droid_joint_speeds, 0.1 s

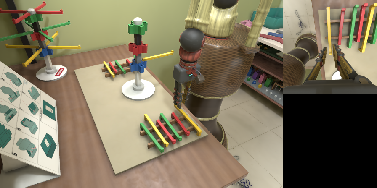R joints -45 21 32 108 -1 20 125, 359 326 92, 0 -1 -100, 98 19 0, 22. Torso joints 262. Base. Camera 685 897 634, -20 -76 -62, -97 25 0

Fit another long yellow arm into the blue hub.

[0.02, 0.08, 0.07, -0.03, 0.12, -0.18, -0.21, 0.83, 0.000, 0.000, 0.000, 0.00]
